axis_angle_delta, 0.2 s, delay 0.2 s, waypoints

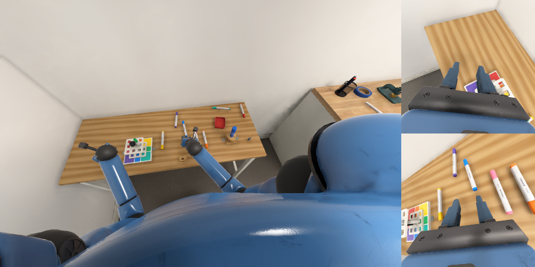R 531 -41 99, 70 11 -70, -16 -93 -32, 38. L 514 424 187, 45 54 -71, 76 -65 0, 42. Base. Camera 96 -18 872, 50 -14 -86, -27 -96 0

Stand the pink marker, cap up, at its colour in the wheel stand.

right position: -0.9 -6.8 -3.6; rotation: -0.96 -0.02 0.29 19.0
left position: 0.0 0.0 0.0; rotation: -0.99 0.09 0.12 0.4
